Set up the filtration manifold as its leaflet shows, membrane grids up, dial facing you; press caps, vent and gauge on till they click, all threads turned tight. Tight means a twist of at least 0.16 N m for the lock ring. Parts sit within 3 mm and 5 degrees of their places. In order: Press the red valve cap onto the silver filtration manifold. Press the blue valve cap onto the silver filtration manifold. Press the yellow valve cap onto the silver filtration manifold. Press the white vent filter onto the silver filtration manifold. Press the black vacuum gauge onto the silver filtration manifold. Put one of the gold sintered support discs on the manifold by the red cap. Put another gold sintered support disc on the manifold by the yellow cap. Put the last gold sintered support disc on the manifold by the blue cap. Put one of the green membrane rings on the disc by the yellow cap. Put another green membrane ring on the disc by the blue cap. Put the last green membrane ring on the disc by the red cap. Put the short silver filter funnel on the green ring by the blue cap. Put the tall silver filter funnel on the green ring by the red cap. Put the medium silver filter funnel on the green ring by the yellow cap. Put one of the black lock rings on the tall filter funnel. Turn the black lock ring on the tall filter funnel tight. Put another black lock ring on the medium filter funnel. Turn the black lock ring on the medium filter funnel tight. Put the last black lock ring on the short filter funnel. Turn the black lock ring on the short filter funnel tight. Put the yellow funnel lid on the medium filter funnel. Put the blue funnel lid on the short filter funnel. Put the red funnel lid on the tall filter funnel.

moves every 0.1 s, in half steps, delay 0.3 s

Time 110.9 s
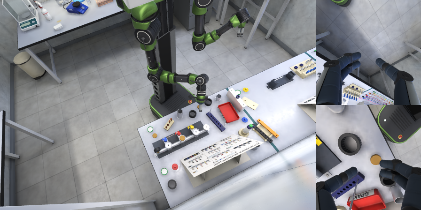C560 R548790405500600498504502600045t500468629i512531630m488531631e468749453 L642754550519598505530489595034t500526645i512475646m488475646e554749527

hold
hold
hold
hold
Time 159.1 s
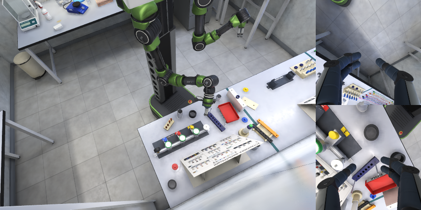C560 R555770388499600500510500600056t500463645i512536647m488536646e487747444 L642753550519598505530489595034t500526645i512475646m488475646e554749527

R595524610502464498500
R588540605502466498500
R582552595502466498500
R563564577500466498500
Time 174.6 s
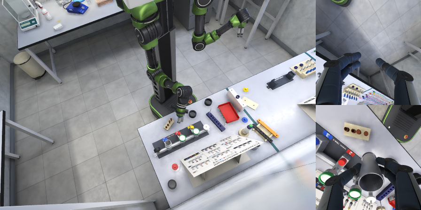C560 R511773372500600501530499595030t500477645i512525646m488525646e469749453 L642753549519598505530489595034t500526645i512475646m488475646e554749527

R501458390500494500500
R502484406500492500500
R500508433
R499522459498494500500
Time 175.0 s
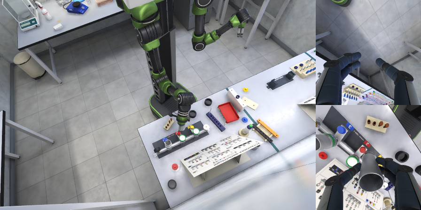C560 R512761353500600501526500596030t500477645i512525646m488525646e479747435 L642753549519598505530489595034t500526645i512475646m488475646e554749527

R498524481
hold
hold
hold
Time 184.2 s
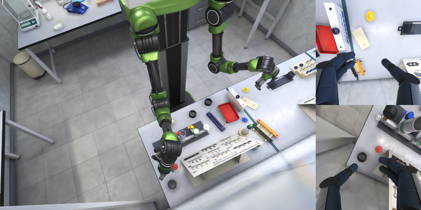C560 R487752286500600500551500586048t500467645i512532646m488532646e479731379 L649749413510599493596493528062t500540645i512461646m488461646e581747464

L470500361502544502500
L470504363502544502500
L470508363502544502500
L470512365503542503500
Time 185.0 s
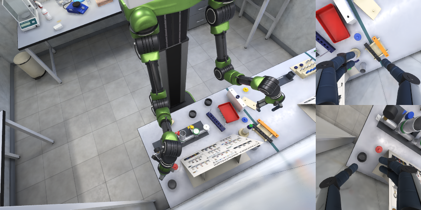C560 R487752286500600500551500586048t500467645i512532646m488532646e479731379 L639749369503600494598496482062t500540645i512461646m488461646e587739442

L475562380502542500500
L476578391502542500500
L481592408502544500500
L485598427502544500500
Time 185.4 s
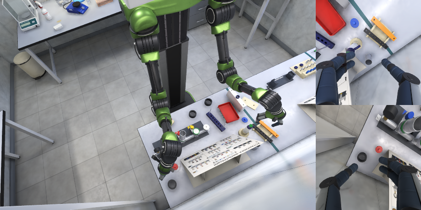C560 R487752286500600500551500586048t500467645i512532646m488532646e479731379 L635754348501600496592498461062t500540645i512461646m488461646e588734431

L490596453502542500500
L494586472502540500500
L497568487500534498500
L499550494500528498500
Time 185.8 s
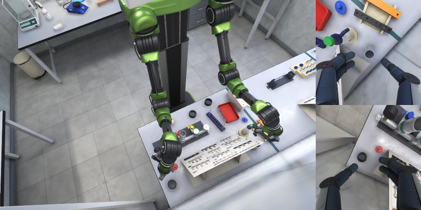C560 R487752286500600500551500586048t500467645i512532646m488532646e479731379 L632767332500600499580499440062t500540645i512461646m488461646e589729424

L500530500
hold
L502504502
hold
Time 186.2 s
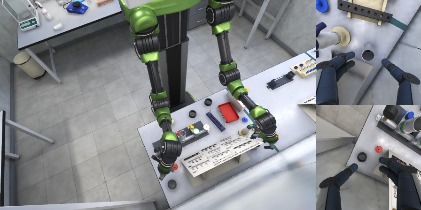C560 R487752286500600500551500586048t500467645i512532646m488532646e479731379 L631779328500600500567500426062t500540645i512461646m488461646e589728423

hold
hold
hold
hold
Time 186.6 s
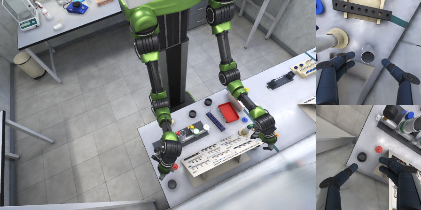C560 R487752286500600500551500586048t500467645i512532646m488532646e479731379 L631781328500600500564500423062t500540645i512461646m488461646e589728423

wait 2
L500520502t500495500i500505500m500505500
L498542502
L498562502t500495500i500505500
L498566502t500495500i500505500m500505500
L500556502t500495500i500505500m500504500
L500540502t500495500i500505500m500505500
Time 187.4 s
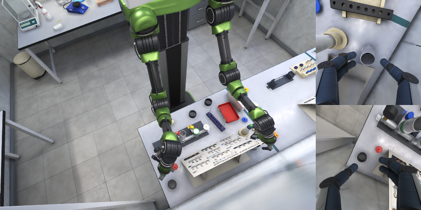C560 R487752286500600500551500586048t500467645i512532646m488532646e479731379 L631785328500600500564500424054t500536645i512465646m488464646e589728423

L500522502t500495500i500505500m500504500
L499510504t500495500i500505500m500504500
Lt500495500i500505500m500504500
Lt500495500i500505500m500504500
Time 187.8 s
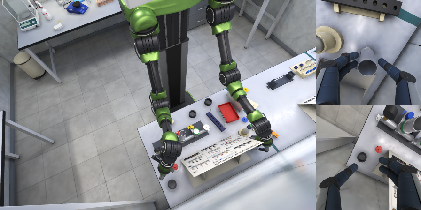C560 R487752286500600500551500586048t500467645i512532646m488532646e479731379 L630793328500600500564500424044t500531645i512470646m488469646e589727422

Lt500495500i500505500m500504500
Lt500501500i500499500m500504500
Lt500501500m500504501
Lt500497499i500502499m500501500
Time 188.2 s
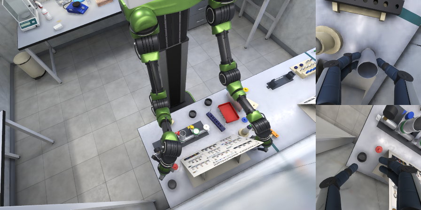C560 R487752286500600500551500586048t500467645i512532646m488532646e479731379 L630794328500600500564500424035t500526646i512475647m488473646e589727422

L500496502t500491498i500506499m500502499
L500478502
L499454504500502502500m500503499
L496418507t500493498i500507499m500506499
L494390511500504500500t500492498i500509498
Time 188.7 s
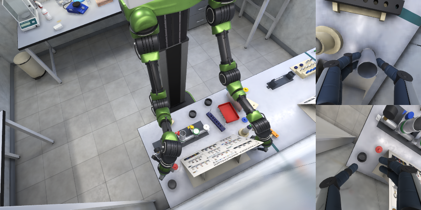C560 R487752286500600500551500586048t500467645i512532646m488532646e479731379 L630794328500600500564500424033t500524645i512475646m488475647e589727423

L490370518t500491497m500508498
L484360527t500490497i500510497m500508498
L476360538500504500500t500489496i500511497m500509497
L467362550
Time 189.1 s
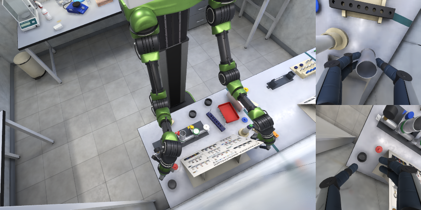C560 R487752286500600500551500586048t500467645i512532646m488532646e479731379 L630782329500600500563500423032t500523645i512475647m488475647e589729424

L454374564502504500500
L441386577502504500500t500489497
L425406590502504500500
L414426596502504500500
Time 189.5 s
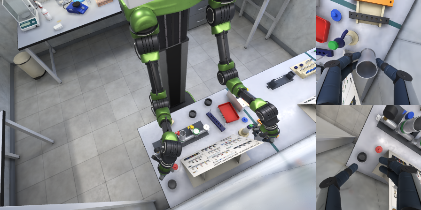C560 R487752286500600500551500586048t500467645i512532646m488532646e479731379 L626761334501600499562499422031t500523645i512475647m488475646e588731426

L401448598
L390468595502504500500
L380488585
L370502574502504500500
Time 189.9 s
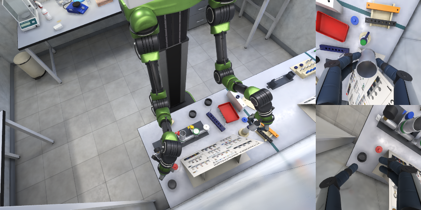C560 R487752286500600500551500586048t500467645i512532646m488532646e479731379 L615747347501600499560499420031t500523645i512475647m488475646e583735432

L362514561
L359520548502504500500
L356526531
L356528514500504502500
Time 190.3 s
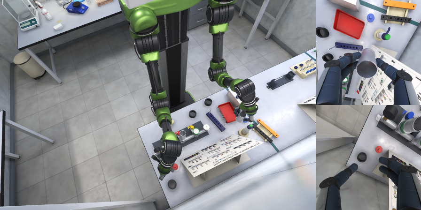C560 R487752286500600500551500586048t500467645i512532646m488532646e479731379 L597745360501600500559499419031t500523645i512475647m488475646e576741441

L356532496500504502500
L355532481
L357532469500504500500
L362530458
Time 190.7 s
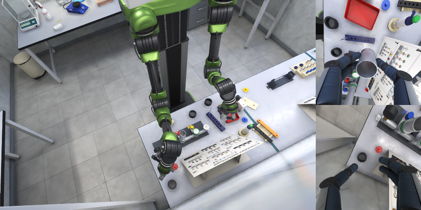C560 R487752286500600500551500586048t500467645i512532646m488532646e479731379 L575749364501600500557499418031t500523645i512475647m488475646e568744448

L369532452500504500500
L380536448
L401542454500504502500
L424548463500504502500
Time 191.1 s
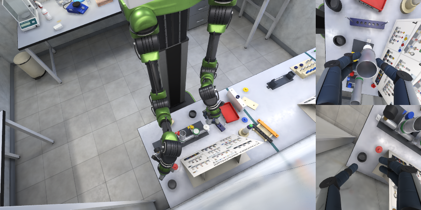C560 R487752286500600500551500586048t500467645i512532646m488532646e479731379 L553754359501600500556499417031t500523645i512475647m488475646e561743446

L452546475
L474538486
L489526496
hold
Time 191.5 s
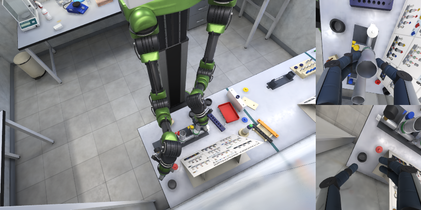C560 R486752286500600500551500586048t500467645i512532646m488532646e479731379 L538761352501600501554500416031t500523645i512475647m488475646e555740441

hold
hold
hold
hold
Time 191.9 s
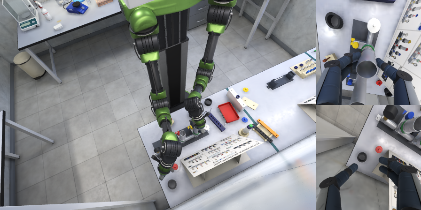C560 R487752286500600500551500586048t500467645i512532646m488532646e479731379 L535765350501600500554500416031t500523645i512475647m488475646e554740441

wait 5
L503508503503502497500
L503518505507502495500
L503522505
L501522504505500497500
L502516502
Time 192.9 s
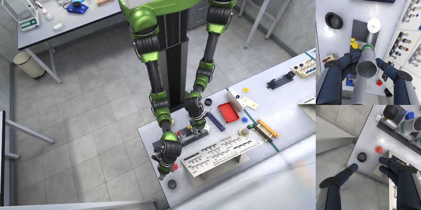C560 R486752286500600500551500586048t500467645i512532646m488532646e479731379 L535766350502600501554500416031t500523645i512475647m488475646e554740441

L502512502t500490497i500512496
L502506502
hold
hold
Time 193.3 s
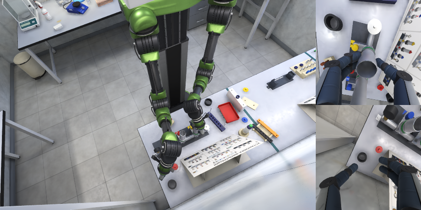C560 R486752286500600500551500586048t500467645i512532646m488532646e479731379 L535769351503600504553501415031t500523645i512475647m488475646e554740440

hold
Lt500495499i500505499m500504499
L502496502t500499500i500500501m500500501
Lt500501500i500498500m500498500
Lt500503500i500497500m500497500
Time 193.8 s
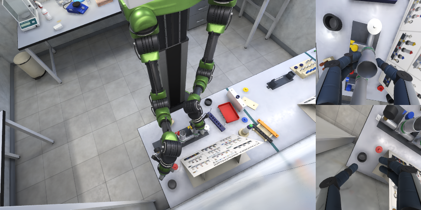C560 R486752286500600500551500586048t500467645i512532646m488532646e479731379 L536770351503600504553501415031t500524645i512476646m488476646e554740441

Lt500504499i500497499m500496499
Lt500508500i500494500m500493500
Li500495500m500495500
hold
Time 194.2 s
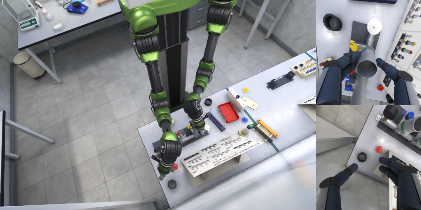C560 R486752286500600500551500586048t500467645i512532646m488532646e479731379 L536770351503600504553501415035t500526645i512474647m488474646e554740441

R502500502t500495500i500505500m500504500 L501496504
R503514495500498500500t500487500i500513500m500513500 L501478504
R505534485500496500500m500512500 L501456504
R510562471500492500500 L503428503
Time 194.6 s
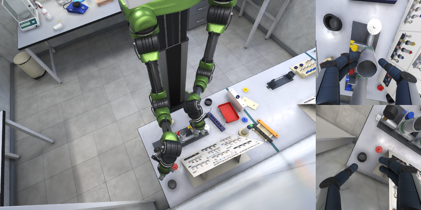C560 R486752286500600500551500586048t500467645i512532646m488532646e479731379 L536770350503600504553501415048t500533645i512469647m488468646e554740441

R512586462500490500500 L509410508498496500500
R516604452500488500500 L534412522498488502500
R517614448498486500500 L563428540496480501500
R519616451498486500500 L594452557495472503500
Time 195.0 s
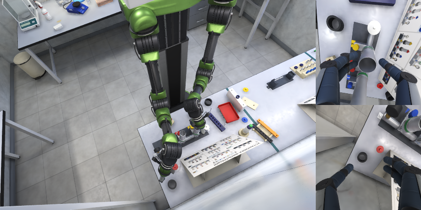C560 R487756284500600500550500587071t500455645i512544647m488544647e479731378 L536765351503600504553501415048t500533645i512468647m488468646e553739439

R517612457498486500500 L614474569493466503500
R513600468498486500500 L625488576491462502500
R509584477498486500500 L628496581491462502500
R505564487498488500500 L628498581492462500500
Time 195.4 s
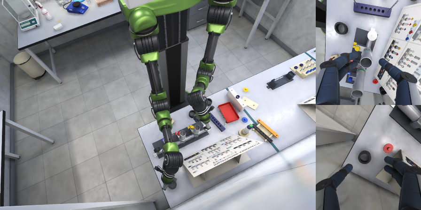C560 R489773275500600501544499590073t500454645i512545646m488545646e480729375 L543753355502600502560500420048t500533645i512468647m488468646e555739440

R504546493 L628498581492462500500
R500526498498494500500 L628498579492462498500
L628500581492462498500
L628500581492462498500
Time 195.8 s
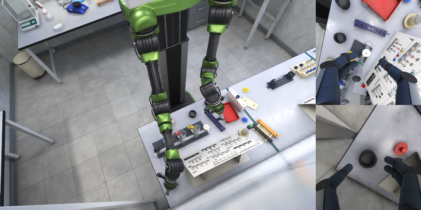C560 R491788271500600501537499593073t500454645i512545646m488545646e480726372 L562751366501600497575498434048t500533645i512468647m488468646e563744450

L628500581492460498500
L628500579492460498500
L626500578492460498500
L626500578493462496500
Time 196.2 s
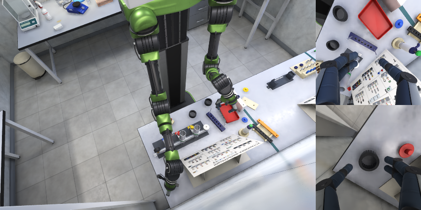C560 R491791270500600500535500594073t500454645i512545646m488545646e480725371 L582751378502600493587495450048t500533645i512468647m488468646e568747461

L626500578493462496500
L623500577493462494500
L618498572493462494500
L603500565493462494500
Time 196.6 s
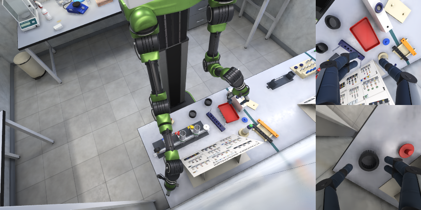C560 R491791270500600500535500594073t500454645i512545646m488545646e480725371 L602752389504599489595493470049t500533645i512468647m488468646e570749469

L586500555493462494500
L565500542493466494500
L547498530495474495500
L527498518
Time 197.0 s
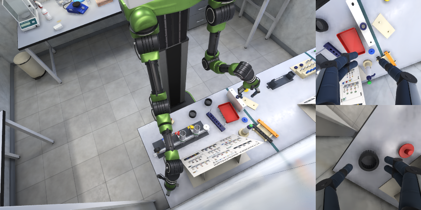C560 R491791270500600500535500594073t500454645i512545646m488545646e480725371 L621752400508599486599491490049t500533645i512468647m488468646e571749474

L514498509498492498500
hold
hold
L500500502
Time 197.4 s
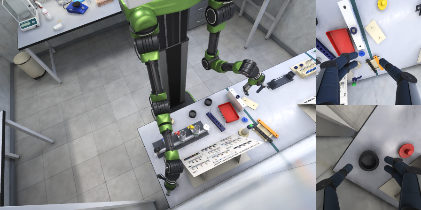C560 R491791270500600500535500594073t500454645i512545646m488545646e480725371 L629752406512598485599489506049t500533645i512468647m488468646e571749475

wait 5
L500500502
hold
hold
R502514500t500506500i500495500m500495500
R502528500
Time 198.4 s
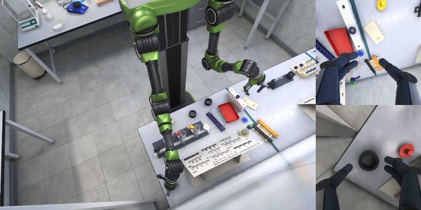C560 R491791270500600500535500594073t500454645i512545646m488545646e480725371 L630752406513598485599488507049t500533645i512468647m488468646e571749475

R502534500i500495500m500495500
R502528500t500505500i500495500m500495500
R500516500t500505500i500495500m500495500
Rt500505500i500495500m500495500
Rt500505500i500495500m500495500
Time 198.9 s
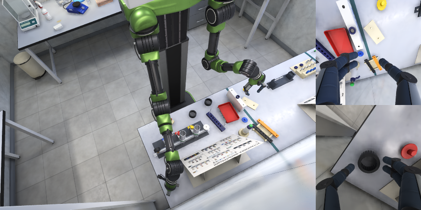C560 R491795270500600500535500594064t500459645i512541646m488540646e481724370 L630752406513598485599488507049t500533645i512468647m488468646e571749475

Rt500505500i500495500m500495500
Rt500505500i500495500m500495500
Rt500499500i500499500m500500501
Rt500504499i500497499m500497499
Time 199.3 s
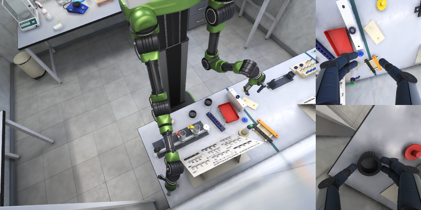C560 R492797270500600500535500594054t500465645i512535646m488535646e481724370 L630752406513598485599488507049t500533645i512468647m488468646e571749475

Rt500510498i500493499m500493499
R499496504t500515497i500490498m500490498
R498478508t500513497
R493456513t500513497i500489498m500489498
R479432530500502500500
R463416549
R450412569
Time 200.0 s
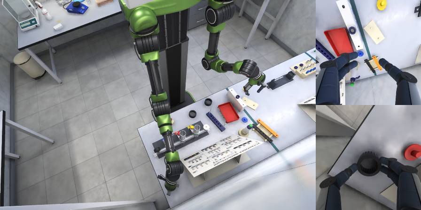C560 R491797270500600500535500594048t500468645i512533646m488533646e481724370 L630752406513598485599488507049t500533645i512468647m488468646e571749475

R442416580500502500500
R444428580
R450442571
R462456555502502500500 L500500502
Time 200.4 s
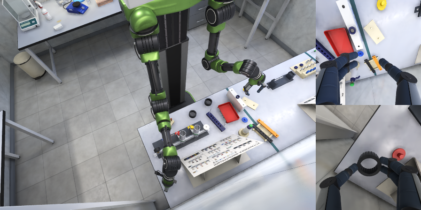C560 R487786276500600500535500594048t500468645i512533646m488533646e478731378 L630752406513598485599488507049t500533645i512468647m488468646e571749475

R473470539
R482482525
hold
hold
